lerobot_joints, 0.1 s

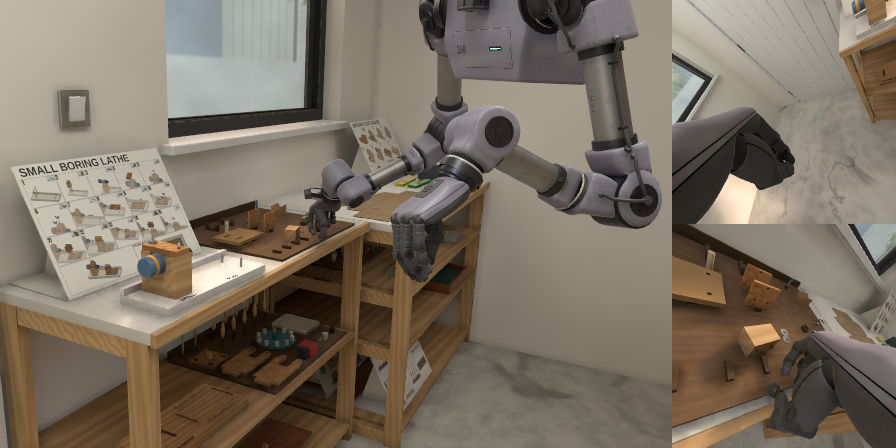R joints -27 25 92 -15 -70 106, 224 -529 20, 0 1 -100, 1 -100 -1, 13, tips 16 27 109, 23 66 110, 5 44 74, -11 40 66, -27 38 59. L joints -20 10 135 0 -80 0, 345 322 213, -3 16 -99, -100 5 4, 0, tips 15 -41 124, 21 -51 125, 5 -50 125, -11 -51 122, -29 -52 109. Torso joints 787. Base. Camera 743 1069 493, -33 -91 -25, -94 33 4
{"right_j1.pos": -27.3, "right_j2.pos": 25.1, "right_j3.pos": 91.7, "right_j4.pos": -14.9, "right_j5.pos": -69.7, "right_j6.pos": 106.5, "right_grip.pos": 13, "right_thumb_x.pos": 15.6, "right_thumb_y.pos": 27.0, "right_thumb_z.pos": 108.9, "right_index_x.pos": 22.6, "right_index_y.pos": 65.6, "right_index_z.pos": 109.7, "right_middle_x.pos": 5.0, "right_middle_y.pos": 43.8, "right_middle_z.pos": 74.0, "right_ring_x.pos": -11.3, "right_ring_y.pos": 40.0, "right_ring_z.pos": 65.7, "right_little_x.pos": -27.1, "right_little_y.pos": 37.6, "right_little_z.pos": 59.4, "left_j1.pos": -20.1, "left_j2.pos": 10.1, "left_j3.pos": 135.2, "left_j4.pos": 0.1, "left_j5.pos": -80.0, "left_j6.pos": 0.1, "left_grip.pos": 0, "left_thumb_x.pos": 14.7, "left_thumb_y.pos": -41.2, "left_thumb_z.pos": 123.7, "left_index_x.pos": 20.8, "left_index_y.pos": -51.5, "left_index_z.pos": 125.4, "left_middle_x.pos": 5.0, "left_middle_y.pos": -49.8, "left_middle_z.pos": 125.0, "left_ring_x.pos": -11.1, "left_ring_y.pos": -50.8, "left_ring_z.pos": 121.8, "left_little_x.pos": -29.1, "left_little_y.pos": -52.0, "left_little_z.pos": 109.4, "t1.pos": 786.8, "forward.pos": 0.0, "left.pos": 0.0, "turn_left.pos": 0.0}

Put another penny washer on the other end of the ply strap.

{"right_j1.pos": -26.5, "right_j2.pos": 24.4, "right_j3.pos": 90.4, "right_j4.pos": -15.5, "right_j5.pos": -69.0, "right_j6.pos": 106.3, "right_grip.pos": 13, "right_thumb_x.pos": 15.7, "right_thumb_y.pos": 27.4, "right_thumb_z.pos": 108.9, "right_index_x.pos": 22.4, "right_index_y.pos": 65.3, "right_index_z.pos": 109.7, "right_middle_x.pos": 5.0, "right_middle_y.pos": 43.6, "right_middle_z.pos": 73.4, "right_ring_x.pos": -11.3, "right_ring_y.pos": 40.0, "right_ring_z.pos": 65.8, "right_little_x.pos": -27.2, "right_little_y.pos": 37.4, "right_little_z.pos": 59.0, "left_j1.pos": -20.1, "left_j2.pos": 10.1, "left_j3.pos": 135.2, "left_j4.pos": 0.1, "left_j5.pos": -80.0, "left_j6.pos": 0.1, "left_grip.pos": 0, "left_thumb_x.pos": 15.2, "left_thumb_y.pos": -44.5, "left_thumb_z.pos": 122.2, "left_index_x.pos": 20.8, "left_index_y.pos": -48.7, "left_index_z.pos": 124.5, "left_middle_x.pos": 5.0, "left_middle_y.pos": -49.0, "left_middle_z.pos": 124.6, "left_ring_x.pos": -11.4, "left_ring_y.pos": -50.7, "left_ring_z.pos": 121.8, "left_little_x.pos": -29.1, "left_little_y.pos": -51.9, "left_little_z.pos": 109.4, "t1.pos": 786.8, "forward.pos": 0.0, "left.pos": -0.2, "turn_left.pos": 0.0}
